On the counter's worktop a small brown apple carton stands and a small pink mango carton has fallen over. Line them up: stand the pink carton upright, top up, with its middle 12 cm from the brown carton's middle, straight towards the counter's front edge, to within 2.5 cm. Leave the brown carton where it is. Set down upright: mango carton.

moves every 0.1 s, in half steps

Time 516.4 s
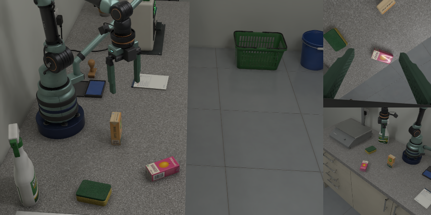C537 R475677511500600500575500567080

R500500500500500500491
R504508498500508500500
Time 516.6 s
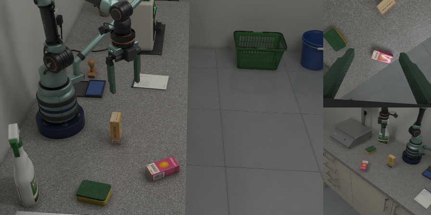C537 R475677511500600500575500566071

R511518493500520500500
R521534486500538500500
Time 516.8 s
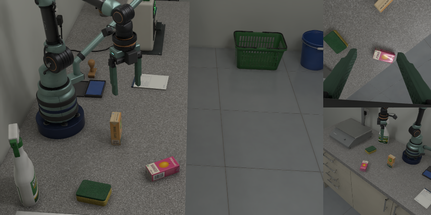C537 R476679510500600500579500561071

R530546481500552500500
R536556478500562500500
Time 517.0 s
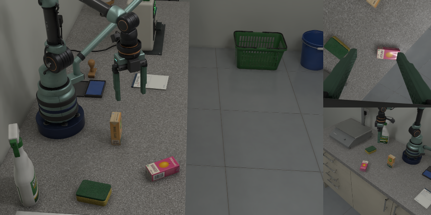C537 R480685507500600500592500540071

R540560476500568500500
R538562474500568500500
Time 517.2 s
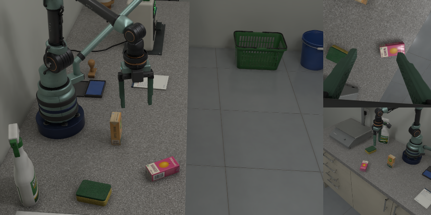C537 R483690505500600500598500522071

R538564474500570498500
R540566476498570498500
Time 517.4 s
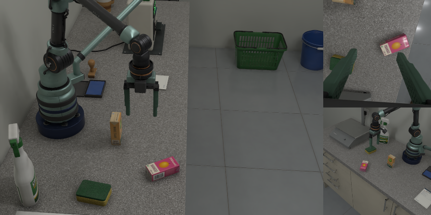C537 R487697503500600500600500496071

R540568476500570500500
R538568476500568500500
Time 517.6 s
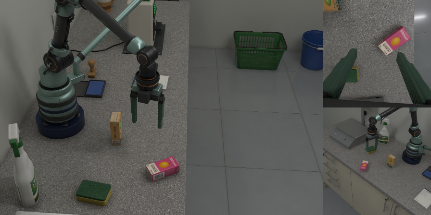C537 R493706499499600501594501465071

R538570474498568498500
R538574476498568498500
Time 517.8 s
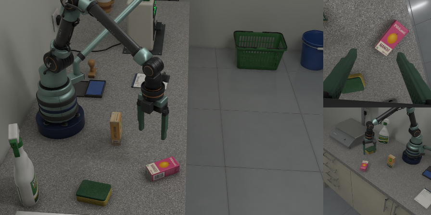C537 R497714497500600500582500442071

R538576476500568500500
R534576479500562500500
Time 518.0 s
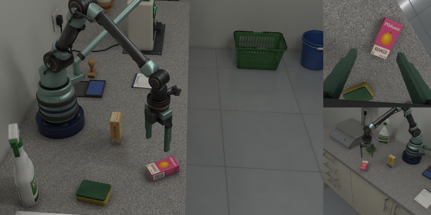C537 R501722494499600501565501424071

R528576481498552498500
R521564488498536498500
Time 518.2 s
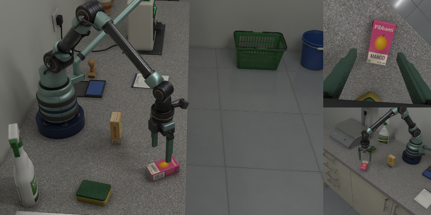C537 R504730492500600500551500414071

R513546493500520498500
R506528497500510500500
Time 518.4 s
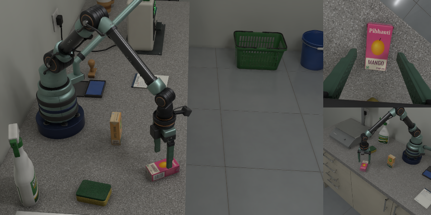C537 R505735492500600500546500411071

hold
R500502500
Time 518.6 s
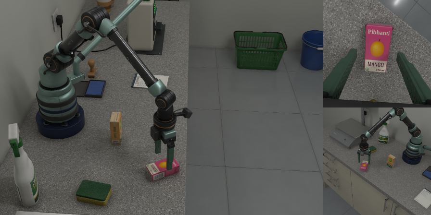C537 R505735492499600500545501411071

hold
hold
R498508500
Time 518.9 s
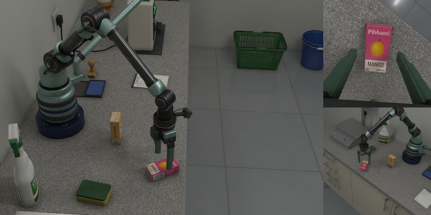C537 R505736492500600500545500411071

R498522500
R498534500
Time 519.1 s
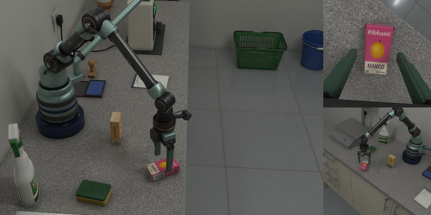C537 R505739492500600500545500411071

R500542500
R500540500
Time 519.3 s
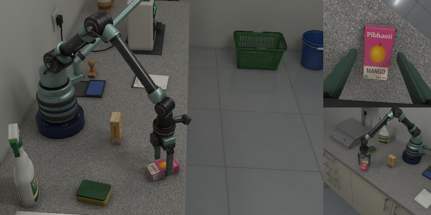C537 R505743492499600500545501411071

R500536500
R500526500
